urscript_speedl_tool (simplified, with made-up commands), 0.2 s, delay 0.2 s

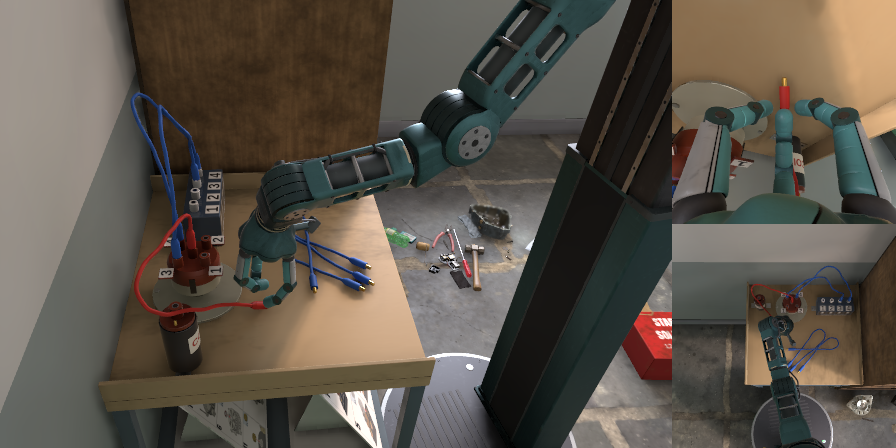R -99 656 640, -19 97 -16, 19 -13 -97, 24, tips 0 -24 152, 20 12 152, 12 -7 130. Base. Camera 705, 3 62 79, 100 -5 0

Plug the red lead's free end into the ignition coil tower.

speedl(in_tool([0.003, 0.000, 0.021, -0.03, 0.01, -0.03]), a=5)
rq_move(215)
set_thumb([0.000, 0.000, 0.000])
set_index([0.000, 0.000, 0.000])
set_middle([0.000, 0.000, 0.000])
set_base([0.000, 0.000, 0.00])
